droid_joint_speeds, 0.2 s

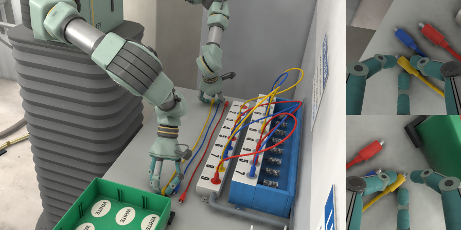R joints 85 27 -135 109 -146 95 39, 415 -281 21, 9 -51 -86, -89 -42 16, 24, tips 0 -20 146, 17 10 146, -17 10 146. L joints 85 30 -132 105 -142 95 34, 416 301 20, 1 50 -86, 92 -35 -20, 23, tips 0 20 146, 17 -10 147, -17 -9 146. Torso joints 462. Base. Camera 675 -996 730, -27 81 -52, 94 33 4

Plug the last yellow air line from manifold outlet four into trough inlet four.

[-0.10, -0.37, -0.07, -0.34, 0.33, 0.38, -0.09, 0.83, 0.000, 0.000, 0.000, 0.000, 0.000, 0.000, 0.000, 0.000, 0.000, -0.07, -0.38, -0.11, -0.30, 0.20, 0.38, -0.02, 0.83, 0.000, 0.000, 0.000, 0.000, 0.000, 0.000, 0.000, 0.000, 0.000, 0.000, 0.000, 0.000, 0.00]
